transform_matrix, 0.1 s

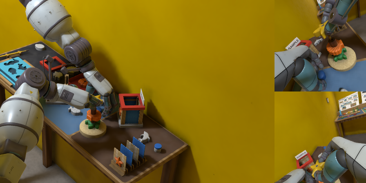R 620 69 153, 67 44 -60, 55 -84 0, 15, tips 22 32 153, 23 81 155, 9 55 82. L 681 164 29, 1 0 -100, -69 72 -1, 38, tips 21 -29 153, 34 -87 155, 9 -87 155. Base. Camera 205 -1217 1166, 34 74 -58, 93 -35 10
right matrix: 0.498 0.548 0.672 0.620 0.330 -0.836 0.438 0.069 0.802 0.004 -0.597 0.153; gripper: 0.015; thumb: 0.022 0.032 0.153; index: 0.023 0.081 0.155; middle: 0.009 0.055 0.082
left matrix: -0.723 -0.691 0.007 0.681 -0.691 0.723 -0.003 0.164 -0.003 -0.007 -1.000 0.029; gripper: 0.038; thumb: 0.021 -0.029 0.153; index: 0.034 -0.087 0.155; middle: 0.009 -0.087 0.155
base: 0.000 0.000 0.000

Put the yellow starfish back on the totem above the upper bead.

right matrix: 0.497 0.548 0.672 0.620 0.329 -0.836 0.439 0.069 0.803 0.003 -0.597 0.148; gripper: 0.000; thumb: 0.022 0.037 0.152; index: 0.023 0.076 0.154
